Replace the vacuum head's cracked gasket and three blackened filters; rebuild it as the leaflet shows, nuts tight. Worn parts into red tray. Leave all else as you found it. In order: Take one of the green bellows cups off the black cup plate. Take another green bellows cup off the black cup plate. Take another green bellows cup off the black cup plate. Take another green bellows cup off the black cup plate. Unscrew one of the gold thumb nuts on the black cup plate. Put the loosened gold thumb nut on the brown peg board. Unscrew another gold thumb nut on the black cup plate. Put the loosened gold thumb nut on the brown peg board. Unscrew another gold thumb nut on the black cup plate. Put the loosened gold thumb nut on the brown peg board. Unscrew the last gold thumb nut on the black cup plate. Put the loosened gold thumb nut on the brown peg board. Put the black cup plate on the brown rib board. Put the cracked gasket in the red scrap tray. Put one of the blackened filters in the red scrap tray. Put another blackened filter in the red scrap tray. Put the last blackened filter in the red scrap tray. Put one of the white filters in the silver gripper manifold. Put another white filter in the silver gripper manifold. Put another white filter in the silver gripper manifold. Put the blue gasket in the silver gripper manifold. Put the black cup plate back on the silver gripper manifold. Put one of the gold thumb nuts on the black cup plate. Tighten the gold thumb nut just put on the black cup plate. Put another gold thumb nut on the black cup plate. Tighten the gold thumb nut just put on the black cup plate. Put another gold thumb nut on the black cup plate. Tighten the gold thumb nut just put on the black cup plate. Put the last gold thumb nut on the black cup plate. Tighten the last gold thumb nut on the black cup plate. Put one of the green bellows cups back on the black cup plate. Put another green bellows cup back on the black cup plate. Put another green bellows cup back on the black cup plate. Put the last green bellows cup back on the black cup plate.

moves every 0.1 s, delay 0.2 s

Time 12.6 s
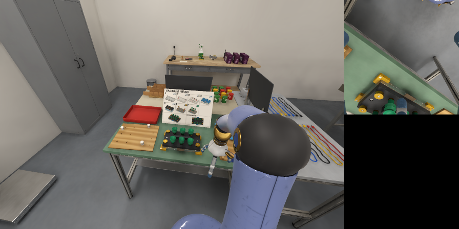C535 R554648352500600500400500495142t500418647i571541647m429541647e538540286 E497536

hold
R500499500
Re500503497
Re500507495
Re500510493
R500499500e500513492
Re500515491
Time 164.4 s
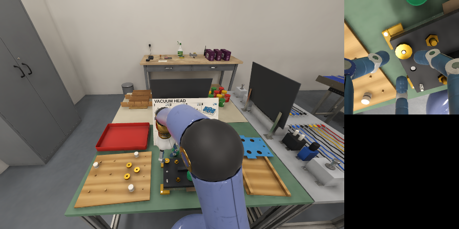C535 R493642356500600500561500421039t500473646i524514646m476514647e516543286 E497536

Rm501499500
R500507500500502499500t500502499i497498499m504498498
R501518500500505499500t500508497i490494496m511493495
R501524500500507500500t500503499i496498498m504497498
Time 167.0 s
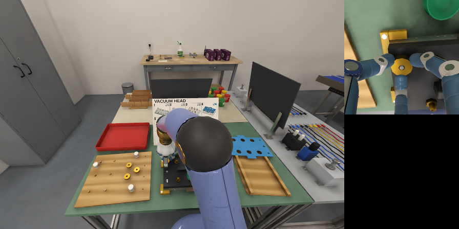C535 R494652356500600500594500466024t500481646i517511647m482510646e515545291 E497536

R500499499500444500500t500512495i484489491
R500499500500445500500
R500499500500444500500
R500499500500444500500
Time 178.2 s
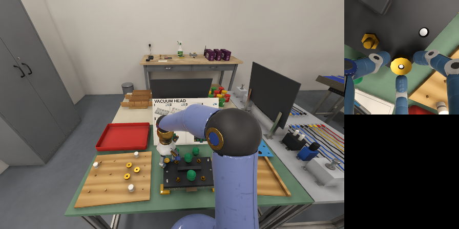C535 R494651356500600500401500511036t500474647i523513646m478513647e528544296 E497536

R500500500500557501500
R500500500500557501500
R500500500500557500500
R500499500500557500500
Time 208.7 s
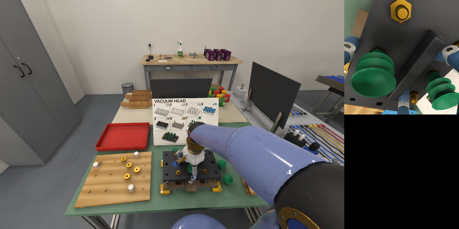C535 R522638341499598518496482598093t500433646i540527645m461527646e538536260 E497536

R500498500
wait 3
R516497498
R534496498
R549496497500501500500
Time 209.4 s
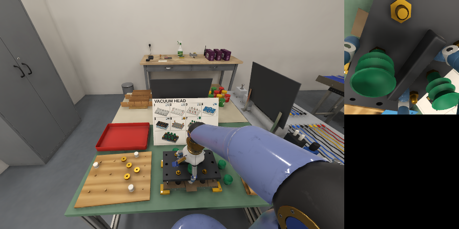C535 R523638341499598518496482598093t500433646i540527645m461527646e538536260 E497536

R559496497500502500500
R563497497500503499500
R563496496499503499500
R564496496499502499500
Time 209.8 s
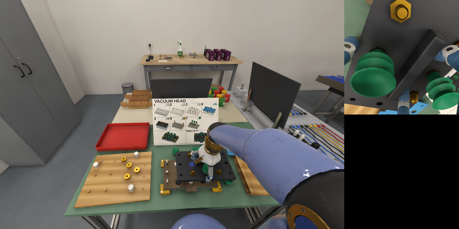C535 R545638340499598518498482598093t500433646i540527645m461527646e540536258 E497536

R563496497500502499500
R564496497500502498500
R564496497500503498500
R564496497500503499500
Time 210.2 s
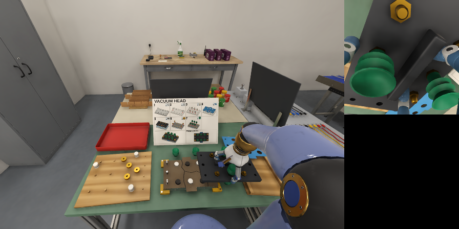C535 R572638339500599517501483599093t500433646i540527645m461527646e541536265 E497536

R562497497500502499500
R562501497
R558507497500502499500
R539523498
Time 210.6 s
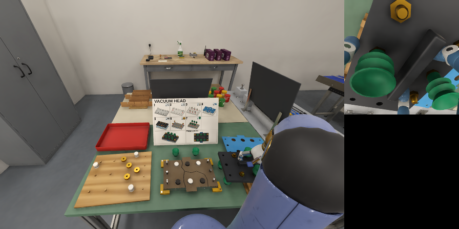C535 R600638337500599516503484599093t500433646i540527645m461527646e546539282 E497536

R519536499e514513530
R505533500t500510500i499494502m501494501e508510521
R500521500t500517499i498490503m501489501e505506511
R499509499t500524497i497486503m501484501e502503503
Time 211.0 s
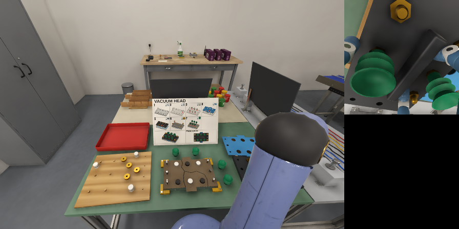C535 R614650337501599515505485599093t500432646i540527645m461527646e553545295 E497536

R499502499t500531497i497482501m501480499e501500499
R499501500500500499500t500536498i496479499m502476498
Rt500539498i496476495m504475496
hold
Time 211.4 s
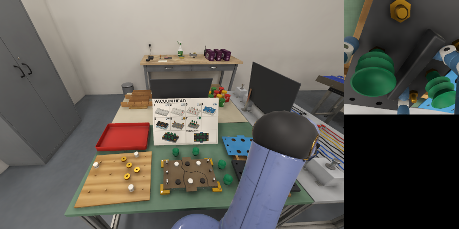C535 R615654337501599516505484599093t500432644i539527649m460527648e554546296 E497536

Rt500491499i510506500m490506500
Rt500489500i519511499m479512498
Ri523513498m474515496
R500502500t500491500i520512497m476514495
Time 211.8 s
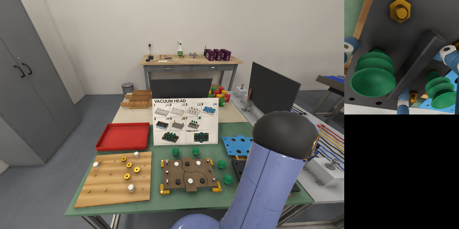C535 R614654337502599516505484599097t500430644i541527648m458528648e553546296 E497536

Rt500495501i506502499m494502499
Rt500496501i498496500m505495501
Rt500500501i494494500m509492502
Rt500503501m507494501
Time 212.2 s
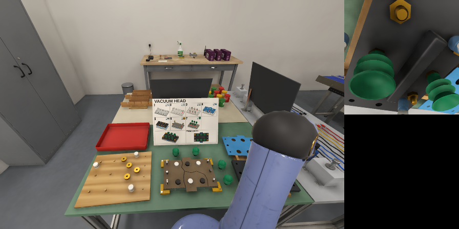C535 R614655337502599516505484599139t500418645i562539646m435541645e553546296 E497536

Rt500504501i498498500
Rt500503501
hold
hold
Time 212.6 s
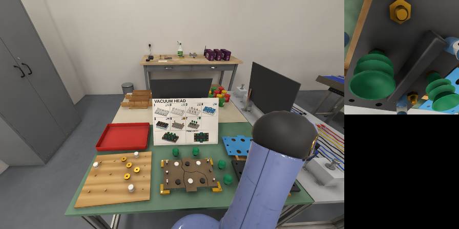C535 R614655337502599516505484599125t500420646i557533646m443533646e553546296 E497536

hold
R500488498
R499476496499500500500
R499467497495500501500
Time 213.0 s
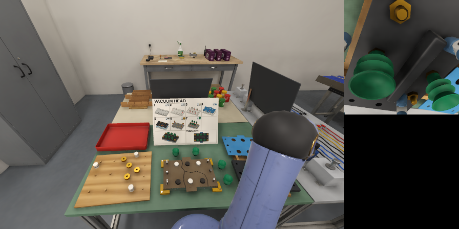C535 R614653336502599516505484599124t500421646i557533647m443533646e553545295 E497536

R500464499491500501500
R500469500489500501500
R500477500490500501500
R500488501494500501500
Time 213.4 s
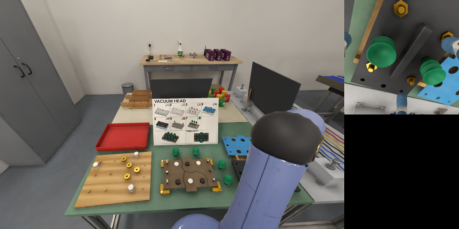C535 R614638335501600505505495600124t500421646i557533647m443533646e550544293 E497536

hold
hold
R501500500
E499502
E495519
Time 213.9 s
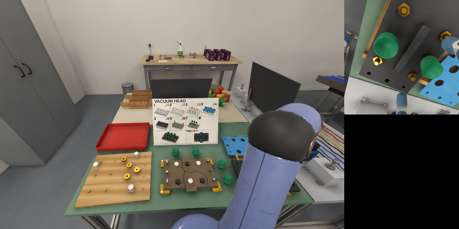C535 R614636335500600500505500600124t500421646i557533647m443533646e549544294 E497536

E488546
E481571
E479579
E483565
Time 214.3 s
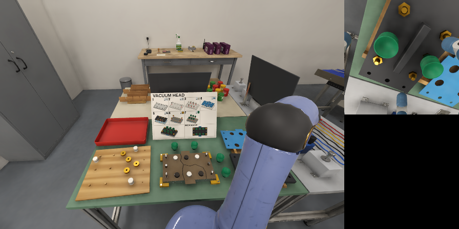C542 R611633339500600500502500600124t500421646i557533647m443533646e548542297 E495542

hold
hold
hold
hold
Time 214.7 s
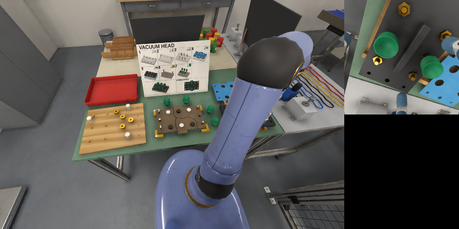C556 R603628350500600500495500600124t500421646i557533647m443533646e543537303 E492557

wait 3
R500499500t500511500i495497500m506496500
Rt500516500i490494500m511493500
R500499500t500516500i490494500m511493500
Rt500511500i490494500m511493500
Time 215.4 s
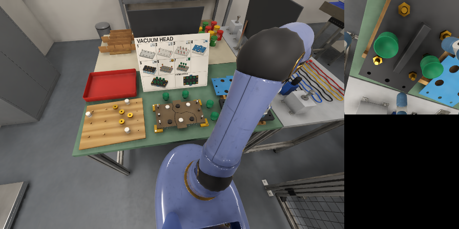C557 R603628350500600500495500600116t500427647i555532647m446532646e543537303 E491557

Rt500508500i490494500m511494500
Rt500506500i490494500m511494500
Rt500508500i490494500m511494500
Rt500509500i490494500m510494500 B500502500
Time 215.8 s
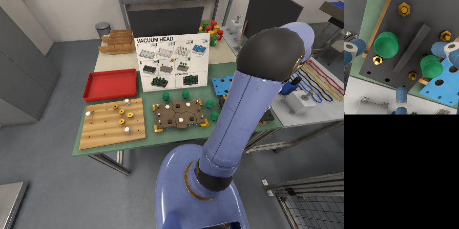C557 R603628350500600500495500600086t500442647i542525647m459523646e543537303 E491557

Rt500510500i490494500m510494500 B500507500
Rt500511500i490494500m510494500 B499512500
Rt500512500i490494500m510494500 B499517500
Rt500512500i490494500m510494500 B499523500
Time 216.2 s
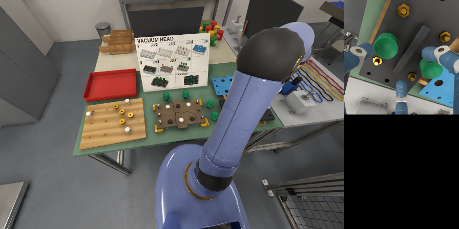C557 R603628350500600500495500600061t500453647i531518647m471517646e542537303 E491557

Rt500512500i491495500m504498500 B499528500
Rt500512500i495497500m504498500 B498533500
Rt500512500i497498500 B498537500
Rt500503499i496497498m504498499 B498542500
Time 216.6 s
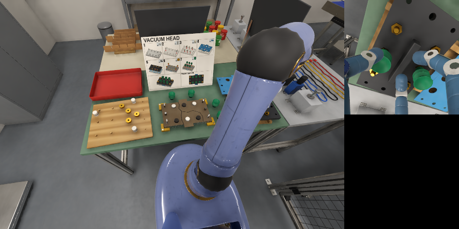C557 R603628350500600500495500600036t500467647i520512647m480511646e541537303 E491557

Rt500513494i481489490m519489490 B498545501
Rt500504500i499500500m501500500 B498549500
Rt500510497i490495495m510494495 B498552500
Rt500494503i510506505m491505505 B497554500
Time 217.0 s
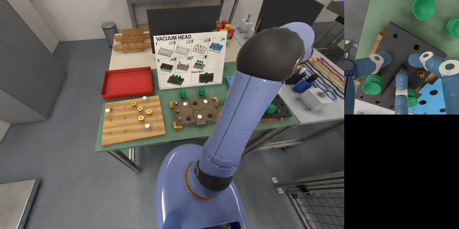C557 R603628350500600500495500600013t500479644i510505642m490506643e540537303 E491557

Rt500498502i507504503m493504503 B497555500
B497557500
B497558501
B497557501
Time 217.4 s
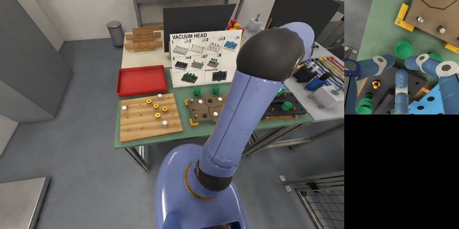C557 R603628350500600500495500600022t500479646i515509646m485509646e539537302 E491557

B498557500
B498556500
B497554500
B497553500
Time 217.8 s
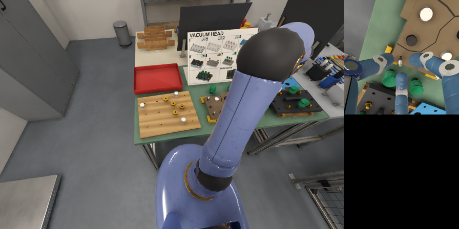C557 R603628350500600500495500600024t500479647i517510646m483510646e540537303 E491557

B498550500
B498547500
B498543500
B498539500
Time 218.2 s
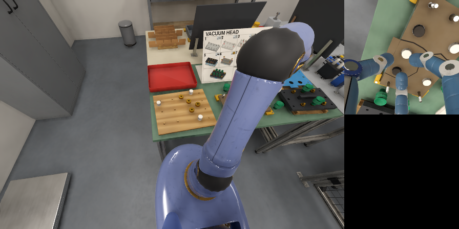C557 R603628350500600500495500600024t500479647i517510646m483510646e541537302 E491557

B498535500
B499530500
B499525500
B499520500
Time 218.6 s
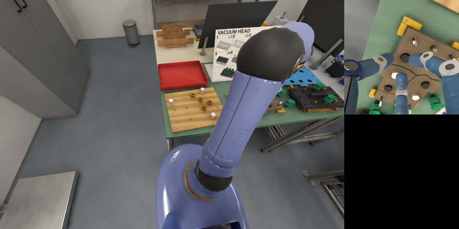C557 R603628350500600500495500600025t500479647i517510646m483510646e541537303 E491557

B499514500
B500509500
hold
hold
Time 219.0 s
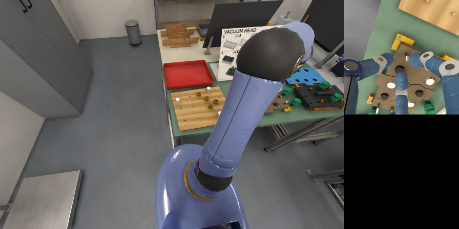C557 R603628350500600500495500600025t500479647i517510646m483510646e543537303 E491557

hold
hold
R501500500500503501500
R509502498501515506500
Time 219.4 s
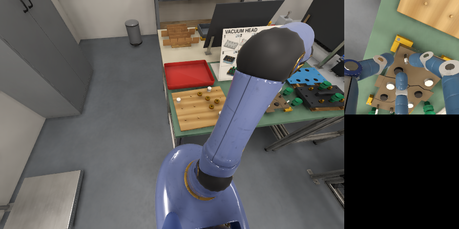C557 R603628350500600500495500600025t500479647i517510646m483510646e543537303 E491557

R517504496503529511500
R522505495503537514500
R522504494503538515500
R522505494503538516500
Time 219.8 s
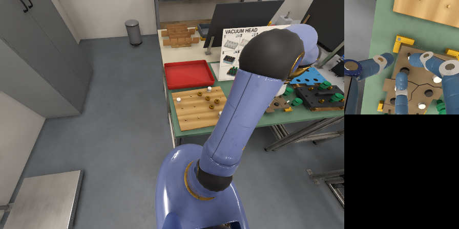C557 R608629349490599504525499597025t500479647i517510646m483510646e549541308 E491557

R523505494503538516500
R522505494502537517500
R521505494502538518500
R521506494502537518500
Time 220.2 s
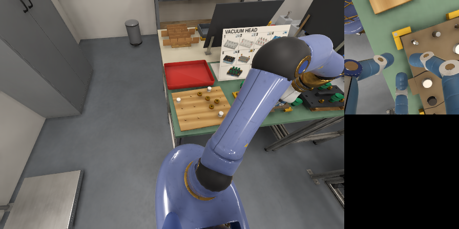C557 R617631347473594518573508568025t500479647i517510646m482510646e562547313 E491557

R521505494502536519500e526516501
R521505494502536520500
R520506494502535520500
R519507494503535521500
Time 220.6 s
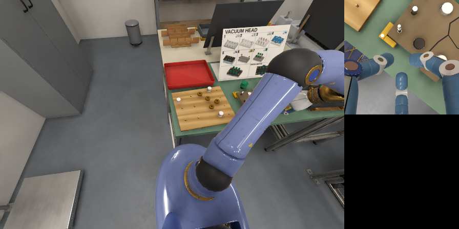C557 R626633345463584539593532519025t500479647i517510646m482510646e574554313 E491557

R519507494503535521500
R518509494504534522500
R517512495505534523500
R513516496506533524500
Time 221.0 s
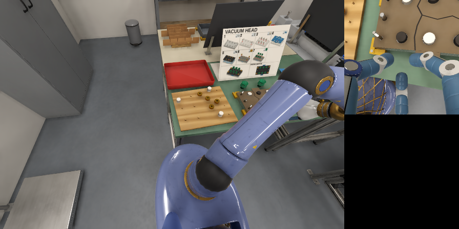C557 R635635344465571561576560475025t500479647i517510646m482510646e583559309 E491557

R508519496506532524500e512509497
R503520498507531524500
R500519499508528522500
R500511499505517513500
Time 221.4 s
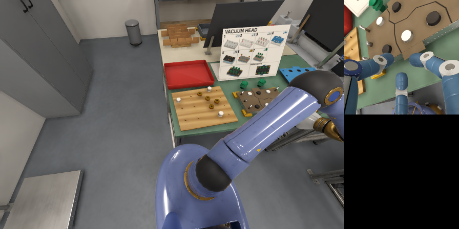C557 R640642342478553581530583454025t500479647i517510646m482510646e589563307 E491557

R500504499
R499501500500500501500
hold
R500499500500500500500
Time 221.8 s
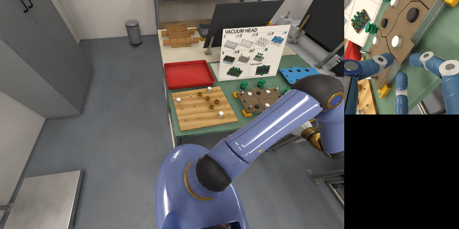C557 R640646342487545588506589455025t500479647i517510646m482510646e590564306 E491557

Rt500492500i491495500m509495500
hold
Ri492495500m508495500
hold
